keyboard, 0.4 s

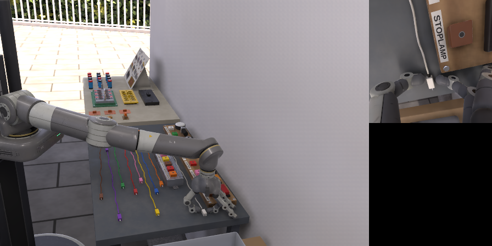R 126 860 1109, 1 100 0, 100 -1 1, 23, tips 0 -25 157, 30 122 160, 0 22 159, -30 122 160. Base. Camera 863, 2 39 92, 100 -6 0

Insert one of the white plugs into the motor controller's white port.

> x12 thumb 0 2 0 middle 0 -4 0
